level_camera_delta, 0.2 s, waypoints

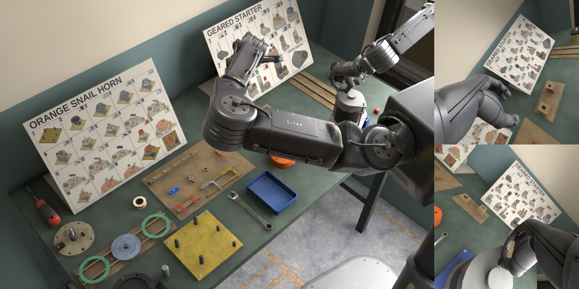R 365 983 1111, 1 100 2, -67 0 74, 1, tips 15 30 90, 15 48 92, 6 38 53, -8 34 48, -18 34 43. L 65 892 1051, 0 100 0, 25 0 -97, 37, tips 13 -14 105, 20 -64 105, 6 -64 106, -8 -34 55, -18 -32 50. Base. Camera 1164, -1 74 67, 100 1 0

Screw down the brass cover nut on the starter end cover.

R500500500500500500505t500495500i499505500m500500500r500499501l500499500 L501500500500500500499t501500500i501500500m500500500r500500500l500500499 B500500500
